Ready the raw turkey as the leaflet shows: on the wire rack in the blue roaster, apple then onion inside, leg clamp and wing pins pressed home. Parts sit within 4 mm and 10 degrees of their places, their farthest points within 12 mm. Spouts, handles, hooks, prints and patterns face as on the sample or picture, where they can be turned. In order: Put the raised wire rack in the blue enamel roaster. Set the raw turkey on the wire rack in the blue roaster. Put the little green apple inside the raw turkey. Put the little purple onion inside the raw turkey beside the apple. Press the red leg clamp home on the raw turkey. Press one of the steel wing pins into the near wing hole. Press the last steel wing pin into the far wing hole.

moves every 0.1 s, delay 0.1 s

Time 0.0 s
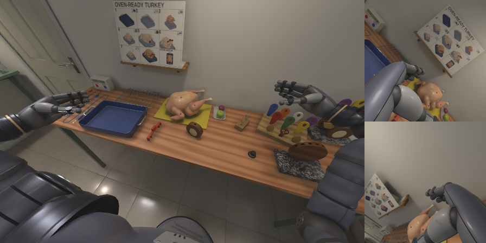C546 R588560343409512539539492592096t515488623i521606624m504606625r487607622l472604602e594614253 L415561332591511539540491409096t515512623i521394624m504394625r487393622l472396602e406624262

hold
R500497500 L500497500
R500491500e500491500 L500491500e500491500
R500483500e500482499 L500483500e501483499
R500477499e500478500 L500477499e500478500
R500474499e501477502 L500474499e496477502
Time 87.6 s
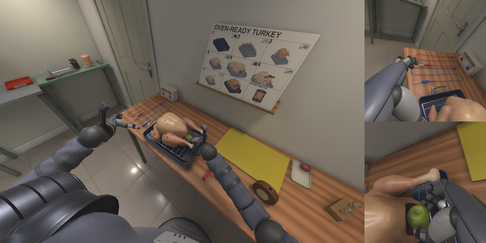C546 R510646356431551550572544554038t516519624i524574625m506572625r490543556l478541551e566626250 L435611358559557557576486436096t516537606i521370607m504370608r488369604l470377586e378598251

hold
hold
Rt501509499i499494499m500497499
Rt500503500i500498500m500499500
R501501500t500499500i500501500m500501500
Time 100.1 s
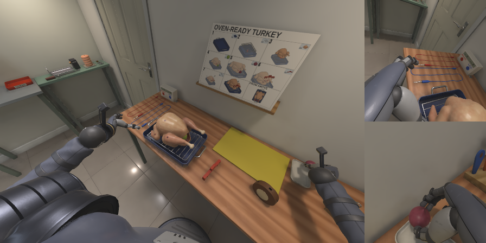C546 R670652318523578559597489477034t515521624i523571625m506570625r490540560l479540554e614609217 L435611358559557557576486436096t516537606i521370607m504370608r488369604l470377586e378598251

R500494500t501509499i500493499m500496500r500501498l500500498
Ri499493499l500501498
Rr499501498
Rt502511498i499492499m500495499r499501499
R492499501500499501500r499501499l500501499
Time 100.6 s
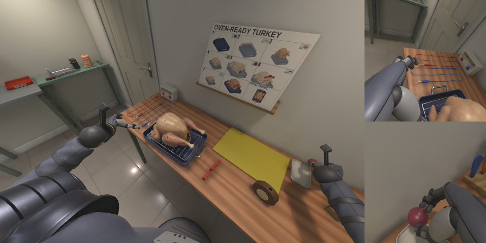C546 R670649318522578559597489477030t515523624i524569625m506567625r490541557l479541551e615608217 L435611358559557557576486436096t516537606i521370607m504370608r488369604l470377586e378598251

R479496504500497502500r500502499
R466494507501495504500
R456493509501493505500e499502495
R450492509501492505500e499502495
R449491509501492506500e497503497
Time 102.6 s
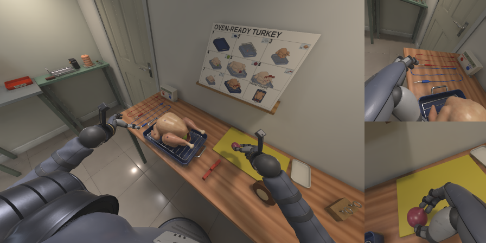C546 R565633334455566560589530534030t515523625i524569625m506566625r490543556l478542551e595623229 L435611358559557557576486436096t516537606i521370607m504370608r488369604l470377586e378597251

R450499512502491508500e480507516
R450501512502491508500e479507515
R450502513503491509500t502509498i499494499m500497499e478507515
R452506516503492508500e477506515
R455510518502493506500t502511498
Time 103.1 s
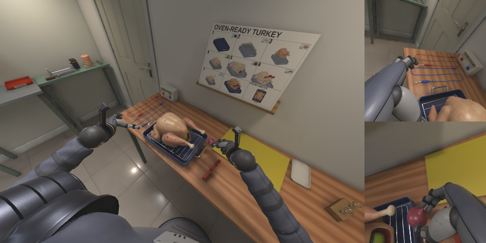C546 R536633341436555553576541550030t516523624i524569626m506566625r490543556l478542551e582627238 L435610358559557557576486436096t516537606i521370607m504370608r488369604l470377586e378597251

R462513518501496504500i499492499m500496499
R473515516t501512497i499492498
R484511511
R494505504
Rt501509498i499493498
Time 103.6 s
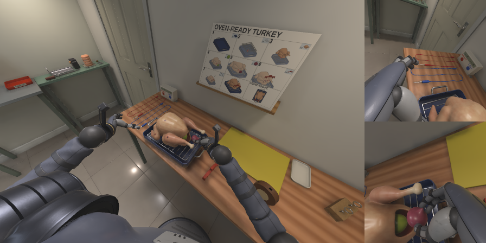C546 R520639349431551550572544554029t516523624i524569626m507566625r490543556l478542551e572628243 L435611358559557557576486436096t516537606i521370607m504370608r488369604l470377586e378597251

Rt501508499i499494499m500497499
hold
R497503502500499500500
R491508507l500500501
R487512510
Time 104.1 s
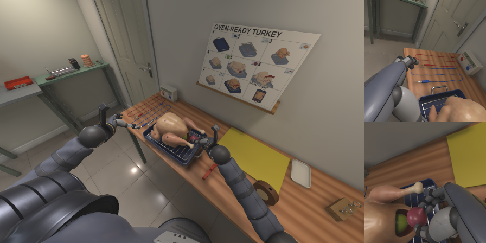C546 R519640350430551550571544554029t516523624i524569626m507566625r490543556l478542551e571628244 L435610358559557557576486436096t516537606i521370607m504370608r488369604l470377586e378597251

R486513510e490499508
R488511509
R490507508
R491505506
R491503506
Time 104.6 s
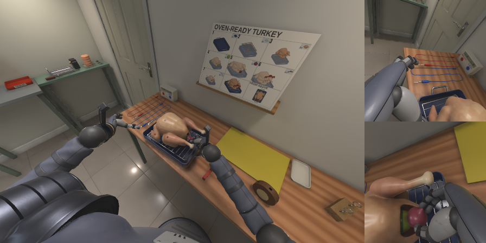C546 R512646355430551550571544555029t516523625i524569626m507566625r490543556l478542551e566628248 L435610358559557557576486436096t516537606i521370607m504370608r488369604l470377586e378597251

R493502504
R496501502
hold
hold
hold
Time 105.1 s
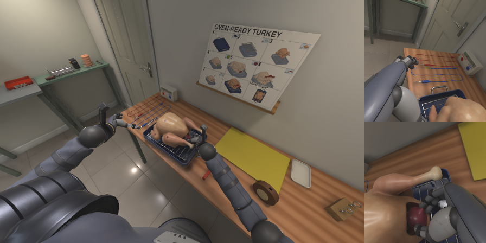C546 R510647357430551550571544555029t516523625i524569626m507565625r490543556l478542551e564627249 L435610358559557557576486436096t516537606i521370607m504370608r488369604l470377586e378597252

hold
hold
R501501501
hold
hold
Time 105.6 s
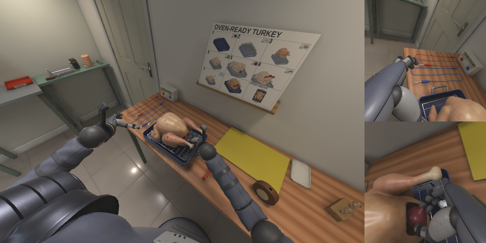C546 R510647357430551550571544555029t516523625i524569626m507565624r490543556l478542551e564627250 L435610358559557557576486436096t516537606i521370607m504370608r488369604l470377586e378597252

hold
Rt501504499i499497499m500499499
Rt499500500i500499500m500500501
R501501500t500499500i500502500m500502500
Rt500498500i500503500m500504500
Rt500497500i500505500m500505500
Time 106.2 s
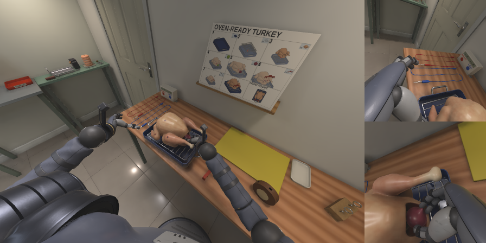C546 R510647357430551550571544555033t516521625i524570626m507567624r490543556l478542551e564627249 L435610358559557557576486436096t516537606i521370607m504370608r488369604l470377586e378597252

R500499500t500496500m500504500
Rt500498500i500503500m500503500
Rt500501500m500503501r500498504l501498504
Rt499502500m500503501r500499504l500499504
Ri500499500r500498507l501497504
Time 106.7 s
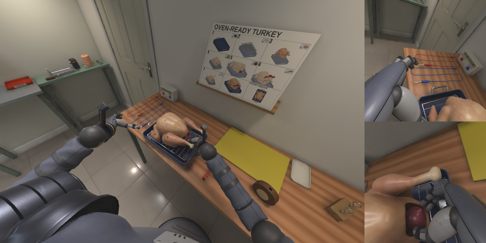C546 R510647357430551550571544554039t516519625i524575626m507572625r490541559l478540554e564627249 L435610358559557557576486436096t516537606i521370607m504370608r488369604l470377586e378597251

R501500499l501498503
Rr500499505l501499503
Rr500500502
R500500500r500500502
Rl500500501
R501499499498500498500t500506500i500493500m500495500l500500502
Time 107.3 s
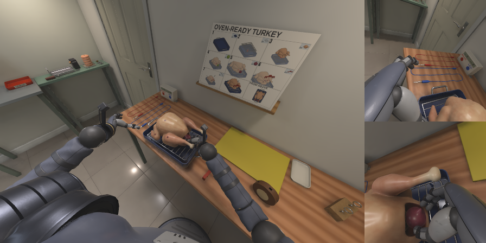C546 R510647357430551550571544555039t515519625i524574626m507573625r490540565l479539558e564627249 L435610358559557557576486436096t516537606i521370607m504370608r488369604l470377586e378597251

R503497497495500494500
R505495495494499491500t500506500i500493500m500495500
R505494494493499490500t500505500i500492500m500495500
R504496495493499491500t500505500i500493500m500495500e503493512
R503497497495499494500t500505500i500492500m500495500
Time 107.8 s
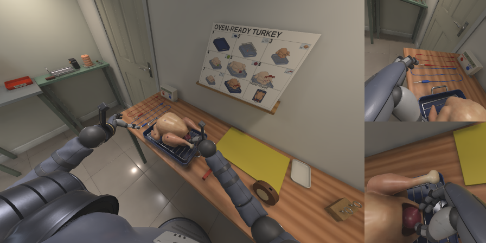C546 R513645354438565544577539551023t515527625i524564626m507566625r490540566l479539560e565625254 L435610358559557557576486436096t516537606i521370607m504370608r488369604l470377586e378597251

R503498498496500496500t500505500i500493499m500494500
R502498498497500496500t500505500m500495500
R502498498498499496500t500505500m500494500
R502498498498499497500t500506500m500495500
R501499498498500498500t500504499i499499500m500498499l500500499
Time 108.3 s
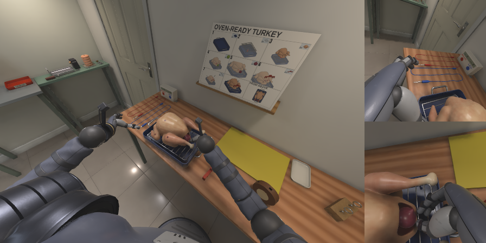C546 R514645353443573539579536550007t515534625i524555625m507558626r490540566l479539560e565623257 L435610358559557557576486436096t516537606i521370607m504370608r488369604l470377586e378597251

Rt500508497i499497499m499496498r500500498l500501498
Rt499501500i500501500m500499500r500500501l500501500
Rm500500501r500500501
Rl501500501
R497501502500498499500t500499500
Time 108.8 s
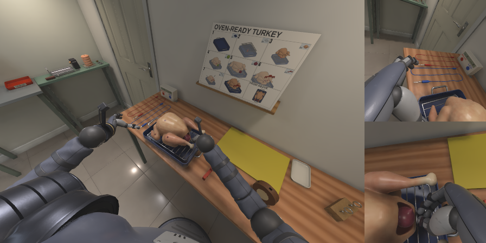C546 R515645352444574538580535549002t515538624i524556625m506555625r490540566l478540560e565623257 L435610358559557557576486436096t516537606i521370607m504370608r488369604l470377586e378597251

R492503506502494498500
R488505508503491497500
R487506509503490497500
R488505508503491498500e501494508
R490504506502493499500e504493508
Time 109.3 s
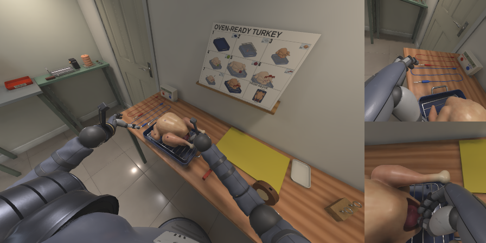C546 R509647356443575533574530561003t515538624i524556625m506556626r490540566l479539560e564621260 L435610358559557557576486436096t516537606i521370607m504370608r488369604l470377586e378597251

R493503504502495499500i500499500e505494507
R494502504502496498500e505494507
R496502503501496499500e504495506
hold
R500500500
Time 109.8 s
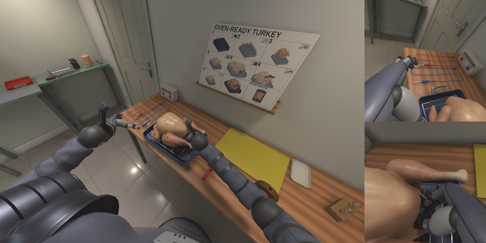C546 R506649358441575530568526568002t515538624i524555625m506556626r490540566l479539560e566618263 L435611358559557557576486436096t516537606i521370607m504370608r488369604l470377586e378598251

hold
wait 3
R499500500
hold
hold
hold
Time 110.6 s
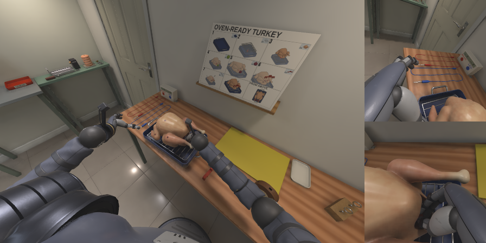C546 R505648358441575530568527568002t515538624i524555625m506556626r490540566l479539560e566618264 L435611358559557557576486436096t516537606i521370607m504370608r488369604l470377586e378597251

R506497495499504501500
R513494491498509502500
R518492489497511504500
R520490488498511506500
R521488486500510508500
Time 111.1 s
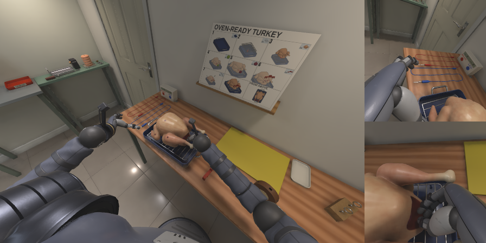C546 R511646354442573535575532558002t515538624i524555625m506556626r490540566l479539560e568621259 L435611358559557557576486436096t516537606i521370607m504370608r488369604l470377586e378597251

R523486486503508510500e518508479
R523485486506505511500e523508475
R521485487508503512500e522508473
R516487490507501511500
R511491493506500508500
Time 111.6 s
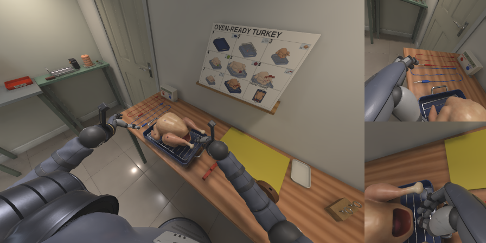C546 R523637348433557548574542553002t515538624i524555625m506556626r490540566l479539560e579625246 L435610358559557557576486436096t516537606i521370607m504370608r488369604l470377586e378597252

R505495497
hold
R500500501
hold
hold
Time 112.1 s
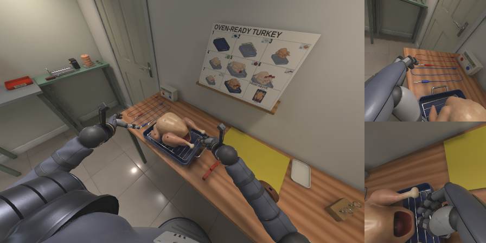C546 R525635346430552550572544554002t515538624i524555625m506556626r490540566l479539560e580626243 L435611358559557557576486436096t516537606i521370607m504370608r488369604l470377586e378597251

hold
R499499501497501503500t500491500i500509500m500509500
R497498502494502506500t500483500i500516500m500517500
R495497504492502508500t500476500i500522500m500524500e500494513
R496497505490503509500t500473500i500526500m500526500e505490517
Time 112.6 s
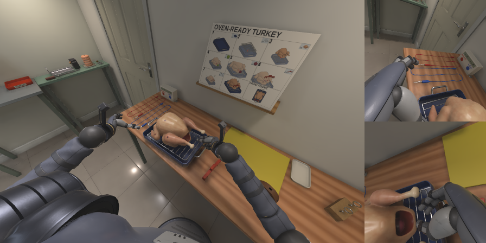C546 R523634347427550548569553549032t515523624i524570625m507571626r490540566l479539560e579625246 L435610358559557557576486436096t516537606i521370607m504370608r488369604l470377586e378597252

R497497505489503509500t500479500i500522500m500520500e503490517
R496496505489503510500e502490517
R495496505489503510500e503489517
R495496504488503510500i500501500e499492515
R495496504489503510500e494495512
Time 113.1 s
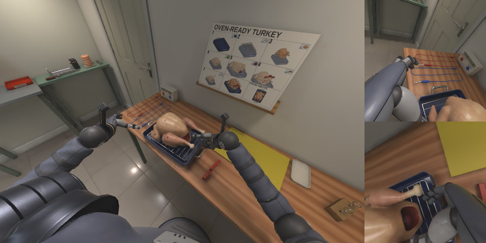C546 R521632350421545542559574531074t515502624i524591625m507591626r490540566l479539560e580619255 L435611358559557557576486436096t516537606i521370607m504370608r488369604l470377586e378598251

R495497505489503510500e493495511
R495497505489503510500e497492513
R496496505489503510500e502490514
R496497505489503510500e499492512
R495497505489503510500e493494510
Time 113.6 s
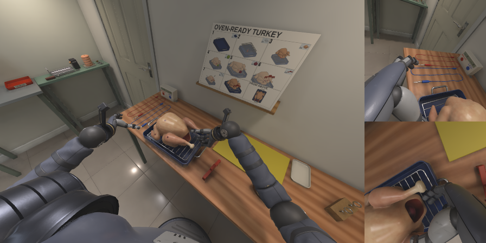C546 R518630352416537538544589510074t515502624i524591625m507591626r490540566l479539560e579616262 L435610358559557557576486436096t516537606i521370607m504370608r488369604l470377586e378597251

R493498505489503509500e490496510
R491499506490503508500
R487503507493502507500
R485505509496501505500
R484506508498501502500
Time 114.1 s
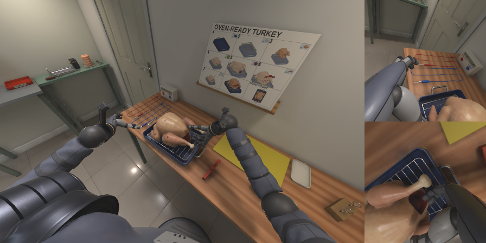C546 R511631356412531537531595494074t515502624i524591625m507591626r490540566l479539560e572614267 L435610358559557557576486436096t516537606i521370607m504370608r488369604l470377586e378597251

R483506508
R484505507e495493509
R486503506e502490510
R488502505e503490509
R489501505e501490509
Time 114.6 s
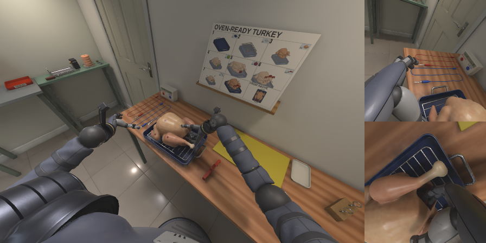C546 R503633360412531537531595493074t515502624i524591625m507591626r490540566l479539560e570610272 L435610358559557557576486436096t516537606i521370607m504370608r488369604l470377586e378597251

R491501504e501491508
R493502502e501494506
R495502502e501495504
R497502502e501495504
R498501501
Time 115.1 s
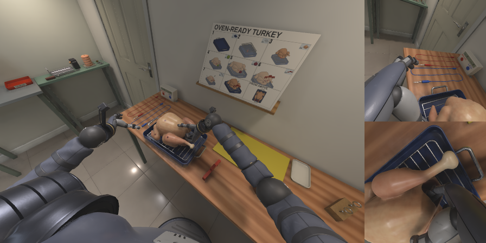C546 R499634362412531537531595494074t515502624i524591625m507591626r490540566l479539560e570606275 L435611358559557557576486436096t516537606i521370607m504370608r488369604l470377586e378598251

hold
hold
R501501501
R502502503
R502501504
R502500503i500501500
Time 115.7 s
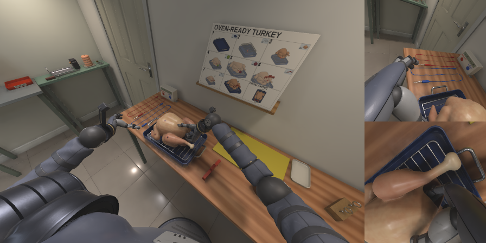C546 R500635363412531537531595493073t515502624i524590625m507591626r490540566l479539560e570606276 L435611358559557557576486436096t516537606i521370607m504370608r488369604l470377586e378598251

hold
hold
hold
R501500501
hold
R502497499
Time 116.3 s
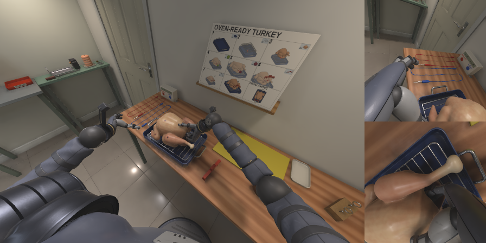C546 R500635364412531537531595494074t515502624i524591626m507591626r490540566l479539560e570606276 L435611358559557557576486436096t516537606i521370607m504370608r488369604l470377586e378598251

R504495496
R510495491
R517496487
R522496486
R522496486
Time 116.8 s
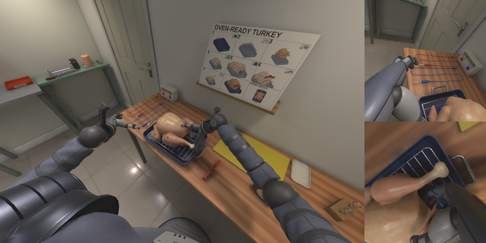C546 R507632359413531537531595494074t515502624i524591626m507591626r490540566l479539560e577608272 L435611358559557557576486436096t516537606i521370607m504370608r488369604l470377586e378598251

R514498491
hold
hold
hold
R493500506497504504500t500497500i500503500m500503500
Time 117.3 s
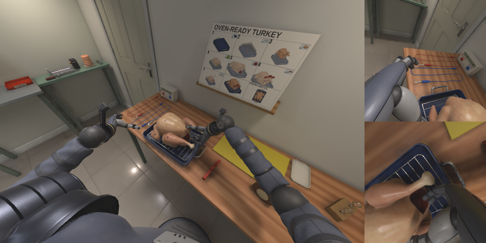C546 R511632356412531537531595493074t515502624i524591626m507591626r490540566l479539560e580609269 L435611358559557557576486436096t516537606i521370607m504370608r488369604l470377586e378598251

R486500511496507508500
R480500512497505506500
R477501512
R480501511e486493512
R486500509e494490511
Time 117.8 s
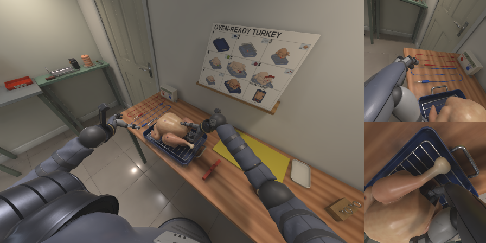C546 R501632363413526542522597487079t515499624i524594626m507594626r490540566l479539560e571607274 L435611358559557557576486436096t516537606i521370607m504370608r488369604l470377586e378597251

R492500506e499491508
R496500503e500493505
R497502501e500497502
R498504501
R500504501i500502500
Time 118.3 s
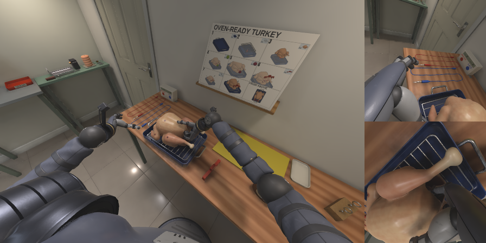C546 R498632365413526542523597487078t515499624i524591626m507594626r490540566l479539560e570604277 L435610358559557557576486436096t516537606i521370607m504370608r488369604l470377586e378598252

R502503500500500500500i500504499
R504502500i500506499
R505501500
R505498499i501505499
R506496497
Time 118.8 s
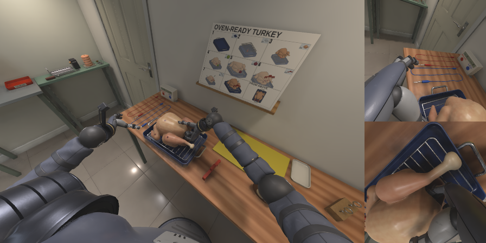C546 R500633364413526542523597487080t515499624i524596625m507594626r490540566l479539560e572605276 L435611358559557557576486436096t516537606i521370607m504370608r488369604l470377586e378597251

R511496492i501500500
R518498486i500498501
R525498483
R525497484
R516498491 L501500500
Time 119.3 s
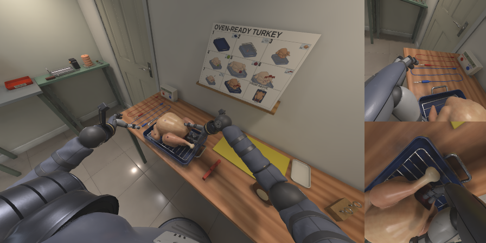C546 R510631358413526542523597487080t515499624i524595626m507594626r490540566l479539560e581608270 L435610358559557557576486436096t516537606i521370607m504370608r488369604l470377586e378597252

R505500497
R499500500
hold
R500498500t500505500i500497500m500496500
R502486498t500512500i500489500m500488500 L500499499
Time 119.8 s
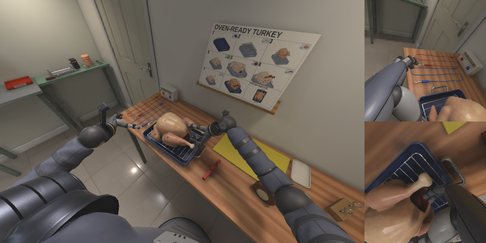C546 R511631357413526542523597487079t515500624i524594626m507593626r490540566l479539560e582608269 L435611358559557557576486436096t516537606i521370607m504370608r488369604l470377586e378598251

R503471497t500512500i500489500
R504462496t500512500i500489500m500488500e510486507
R504460496501498500500t500511500i500489500m500488500
R504467496505494499500t500510500i500488500m500487500
R505476497508489499500t500509500i500488500m500493500
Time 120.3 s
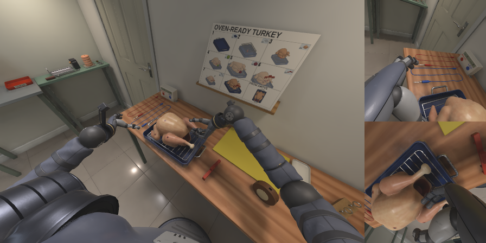C546 R513612355412525540524597492042t515518624i524576626m507574626r490540566l479539560e587602272 L435611358559557557576486436096t516537606i521370607m504370608r488369604l470377586e378598251

R506485498510487498500t500508500i500494500m500494500
R505491498511486498500t500503500i500495500
R506495497511485498500t500503500
R508496496511486498500t500502499i499496499m500497499r500500499
R509498496511486498500t501507499i499496499m500496499r500500497l500500498
